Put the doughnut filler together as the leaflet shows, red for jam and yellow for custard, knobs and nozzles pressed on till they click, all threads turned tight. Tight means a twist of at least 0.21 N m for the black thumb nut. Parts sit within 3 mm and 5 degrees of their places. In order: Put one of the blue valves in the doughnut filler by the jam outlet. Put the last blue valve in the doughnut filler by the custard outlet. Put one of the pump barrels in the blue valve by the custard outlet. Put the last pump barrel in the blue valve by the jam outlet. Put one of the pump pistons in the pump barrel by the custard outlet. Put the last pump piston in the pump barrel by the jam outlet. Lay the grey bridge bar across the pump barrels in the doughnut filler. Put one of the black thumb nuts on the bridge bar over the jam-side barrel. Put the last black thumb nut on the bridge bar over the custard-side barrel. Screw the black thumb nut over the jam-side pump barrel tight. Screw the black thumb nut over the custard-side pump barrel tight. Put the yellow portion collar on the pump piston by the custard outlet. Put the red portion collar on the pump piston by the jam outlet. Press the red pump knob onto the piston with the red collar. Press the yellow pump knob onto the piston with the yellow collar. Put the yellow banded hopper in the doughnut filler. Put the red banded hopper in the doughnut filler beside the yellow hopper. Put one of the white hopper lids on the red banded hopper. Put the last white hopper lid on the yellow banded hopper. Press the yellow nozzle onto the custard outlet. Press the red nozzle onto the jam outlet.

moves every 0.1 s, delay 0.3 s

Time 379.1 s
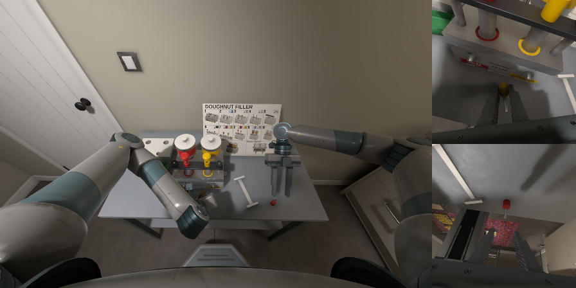C549 R572651309500571430600500500045e638582308 L490669315500581559591476533021e424599327 E500549

L519493501509517515500e567469509
L516493501507513513500e554476504
L511494501505510510500e537484500
L506496500e520491499
L502498500
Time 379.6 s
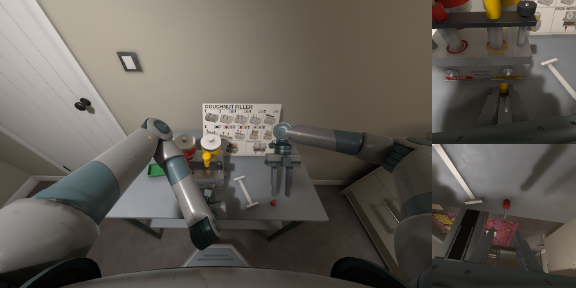C549 R572651309500571430600500500045e638582308 L498667316500573568600494507021e450589334 E500549

L500499499501501500500
hold
hold
hold
L499499505
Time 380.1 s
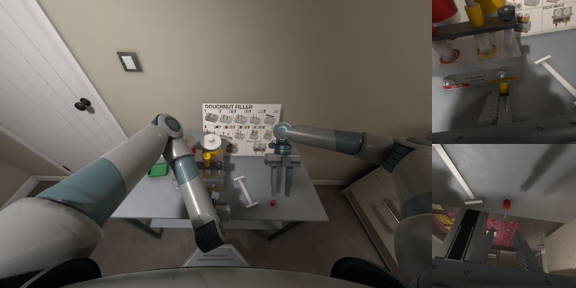C549 R572651309500571430600500500045e638581308 L501666316500571571600500500021e460585334 E500549

L499499511
L499499514
L499500513
L499500510
L499499510
L499499509
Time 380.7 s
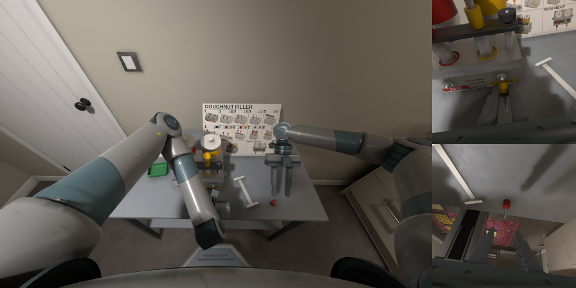C549 R572651309500571430600500500045e638581308 L500666319500570571600500500021e459584335 E500549

L500499509
L500501511501500500500
L500502514503500500500
L500502515504500500500
L500503517
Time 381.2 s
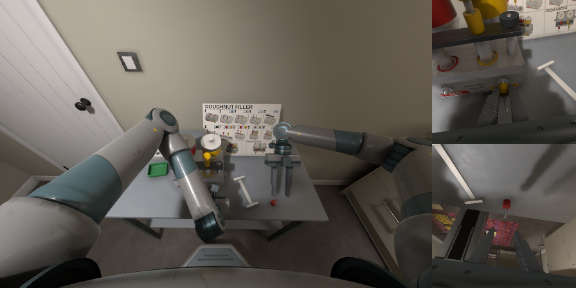C549 R572651309500571430600500500045e638582309 L500666322500571571600500500021e457581336 E500549

L500503515503500500500
L500503513
hold
hold
L500502509501500499500
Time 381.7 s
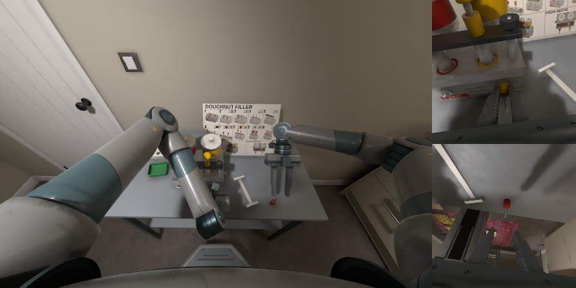C549 R572651310500571430600500500045e638582310 L500666325499569572600501500021e457580337 E500549

L500501505
L500500501499500500500
L500500498499500500500
hold
L500499498
hold
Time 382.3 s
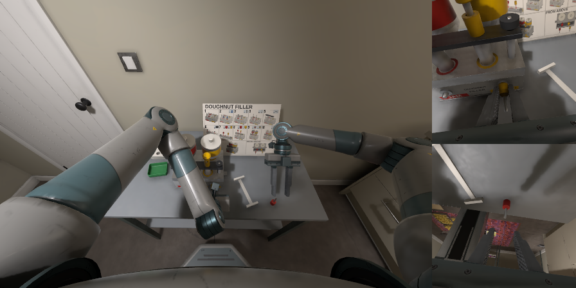C549 R572651310500571430600500500045e638582309 L500666325499570571600501500021e456580337 E500549

hold
R499499499
hold
hold
L500500499
L500500499500500499513
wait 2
